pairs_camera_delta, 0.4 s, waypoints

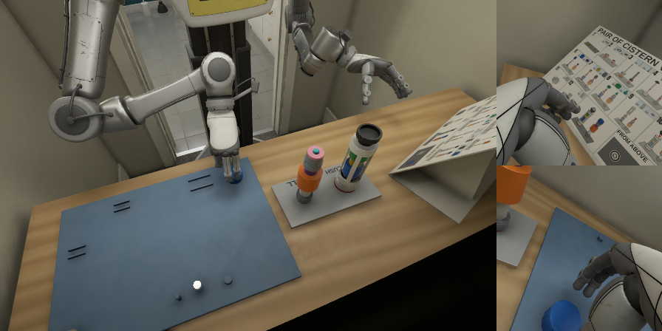R -41 -4 678, 3 61 79, 6 79 -61, 61, tips 12 12 134, 25 90 135, 7 90 135, -11 43 71. L 391 -198 728, 25 95 -17, -96 23 -13, 104, tips 9 10 133, 25 -112 135, 6 -113 135, -11 -113 131. Base. Camera 600, -3 -61 -79

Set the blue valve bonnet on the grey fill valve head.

R: position x=+2 y=+16 z=+20 rotation rx=+0.0 ry=+0.1 rz=+0.0 grip=-1 thumb thumb_x=+0 thumb_y=+0 thumb_z=+0 index index_x=+0 index_y=+0 index_z=+0 middle middle_x=+0 middle_y=+0 middle_z=+0 ring ring_x=+0 ring_y=+0 ring_z=+0 | L: position x=+0 y=+0 z=+0 rotation rx=+0.0 ry=-0.1 rz=+0.0 index index_x=+0 index_y=+0 index_z=+0 middle middle_x=+0 middle_y=+0 middle_z=+0 | base forward=+0 left=+0 turn_left=+0.0
